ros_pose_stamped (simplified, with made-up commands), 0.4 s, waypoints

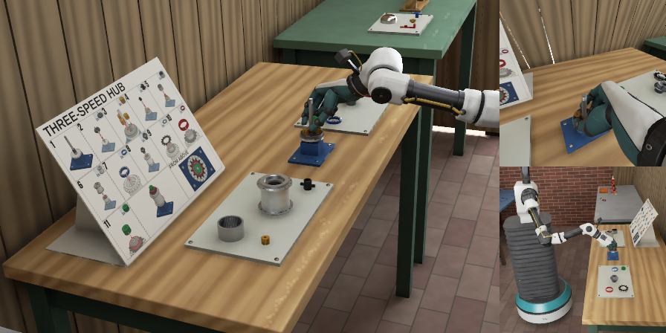R 581 -489 85, 52 31 -80, 56 -83 4, 13, tips 15 27 124, 15 67 125, 6 43 74, -10 40 66, -22 39 60. Base. Camera 428 1012 735, 18 -88 -45, -98 -17 -6
pose: {position: {x: 0.5809, y: -0.4893, z: 0.0848}, orientation: {x: -0.904, y: -0.286, z: -0.310, w: 0.075}}
gripper: {position: 0.0128}
thumb: {thumb_x: 0.0152, thumb_y: 0.0270, thumb_z: 0.1244}
index: {index_x: 0.0152, index_y: 0.0666, index_z: 0.1250}
middle: {middle_x: 0.0061, middle_y: 0.0429, middle_z: 0.0743}
ring: {ring_x: -0.0098, ring_y: 0.0401, ring_z: 0.0661}
little: {little_x: -0.0216, little_y: 0.0394, little_z: 0.0597}
base: {forward: 0.0000, left: 0.0000, turn_left: 0.000}

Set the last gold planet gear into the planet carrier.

pose: {position: {x: 0.5543, y: -0.5028, z: 0.1410}, orientation: {x: -0.903, y: -0.286, z: -0.310, w: 0.076}}
gripper: {position: 0.0134}
thumb: {thumb_x: 0.0151, thumb_y: 0.0269, thumb_z: 0.1244}
index: {index_x: 0.0151, index_y: 0.0662, index_z: 0.1249}
middle: {middle_x: 0.0060, middle_y: 0.0431, middle_z: 0.0746}
ring: {ring_x: -0.0099, ring_y: 0.0402, ring_z: 0.0659}
little: {little_x: -0.0214, little_y: 0.0394, little_z: 0.0597}
base: {forward: -0.0001, left: -0.0001, turn_left: 0.000}
